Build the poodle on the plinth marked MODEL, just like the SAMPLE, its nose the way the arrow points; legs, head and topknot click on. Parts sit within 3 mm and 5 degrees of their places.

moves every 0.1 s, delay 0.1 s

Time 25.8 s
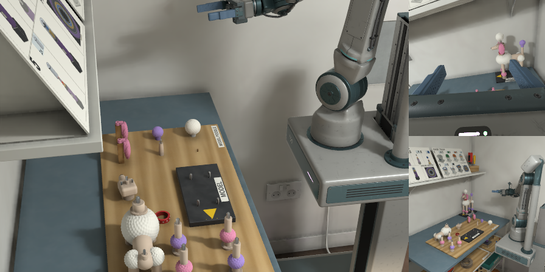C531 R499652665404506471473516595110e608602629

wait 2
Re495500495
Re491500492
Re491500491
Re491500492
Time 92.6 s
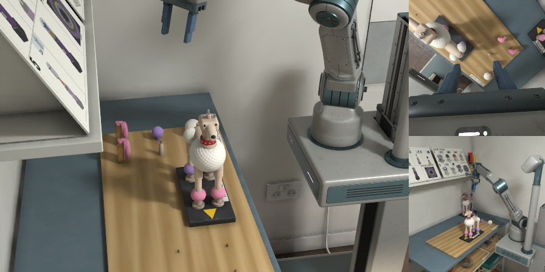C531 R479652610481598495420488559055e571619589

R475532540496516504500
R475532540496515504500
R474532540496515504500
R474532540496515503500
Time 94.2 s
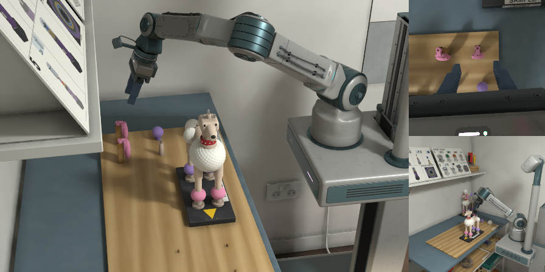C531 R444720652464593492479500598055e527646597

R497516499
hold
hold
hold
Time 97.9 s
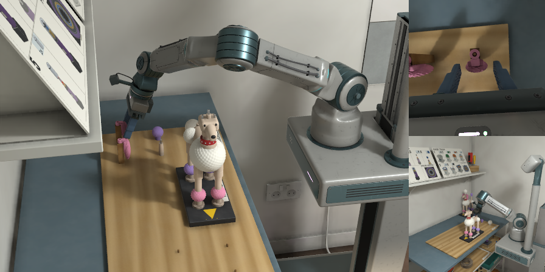C531 R440745652463593493481500598055e520653601

hold
hold
R500500500499500500460
R500500500499500500460
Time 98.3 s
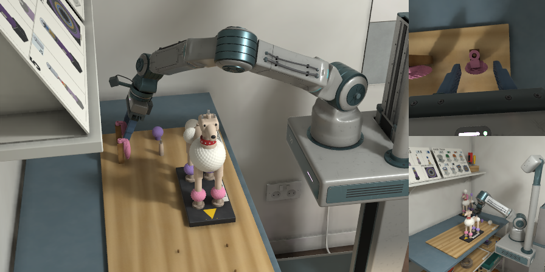C531 R440745652463593492481501598035e520653602

R500499500500500500460
R500499500500500500490
R500492500500500500490
R500480501500500500490
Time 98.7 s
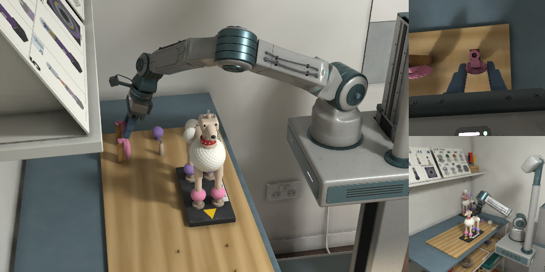C531 R440743652463593492481500598034e520652602

R503466496503495499500
R508456489506485497500
R514455479509476495500
R521461469511469494500
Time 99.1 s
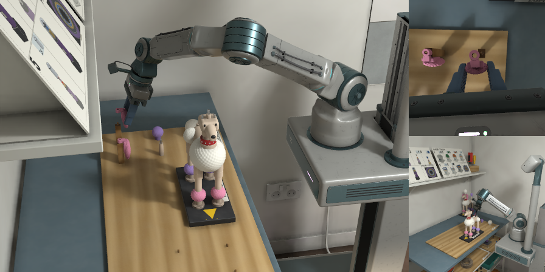C531 R444728647468595493462494592034e527644599

R525468462512465493500
R526472461512463493500
R524474464510463492500e527481490
R523476466509463492500
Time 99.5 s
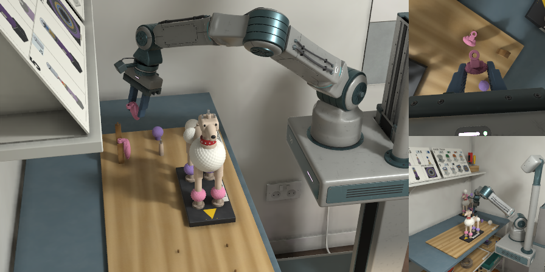C531 R455714630482598496416487553034e540636592

R522477468507462492500
R521478468506462491500
R521478470505462491500
R521478470504462491500
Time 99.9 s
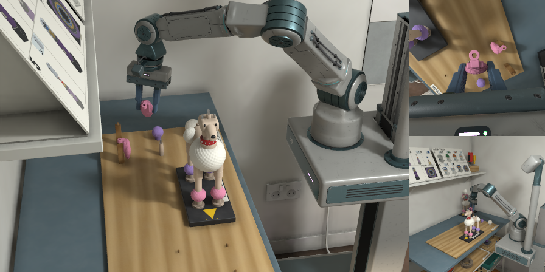C531 R465704617496600499400496499034e548630590

R521478469502462491500e514486505
R520478470501463491500e512487507
R520478470500463490500e510490506
R521477469499462490500e509492505
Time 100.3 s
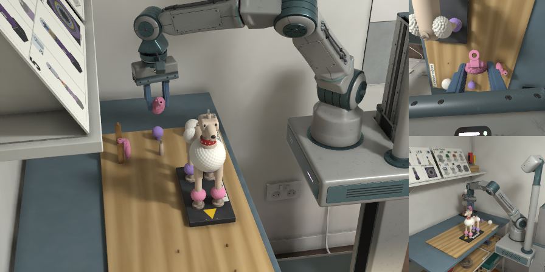C531 R472696606508600501412507452034e554624592

R521477469497462490500e508492505
R522476468496463490500e506493505
R522475467495463490500e505496502
R523474465494463489500e504501495
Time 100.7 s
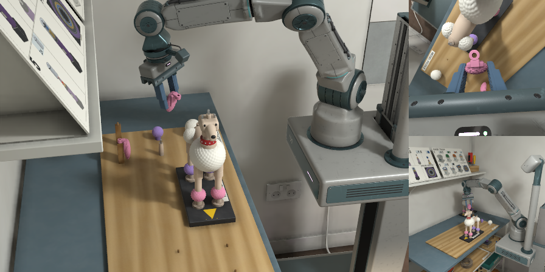C531 R482685592520598504453514413034e558621594

R525474462492464489500
R527476458491465489500
R525490463491469490500
R518513473493475492500e502508486
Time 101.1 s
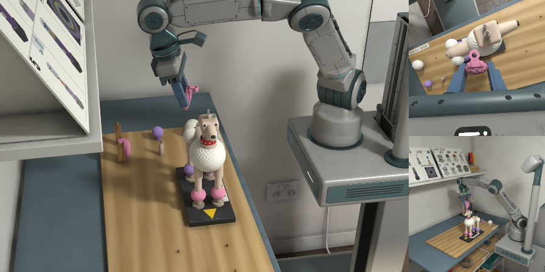C531 R493677576533594507503506400034e559622592

R510526485495484494500
R504524493497492497500
R501514500499497499500
R500506501
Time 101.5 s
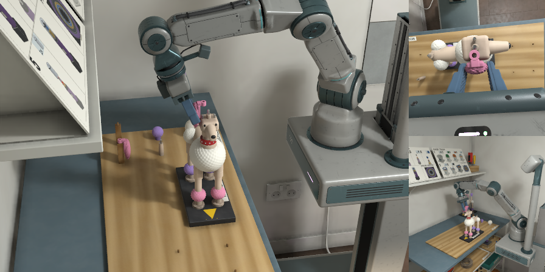C531 R496686572537593508519500402034e559624588

hold
hold
hold
R499508500499499501500
R498516499
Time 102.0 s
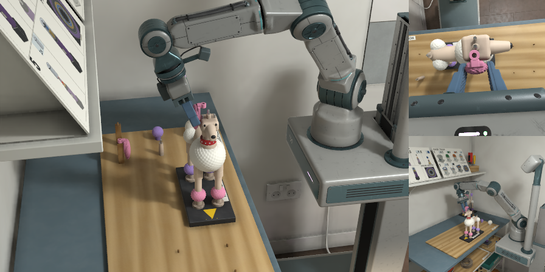C531 R495686572537593507520500402034e559624588

R498519499
R499521499500500501500e502505492
R501521499e504506490
R501523499e505507489
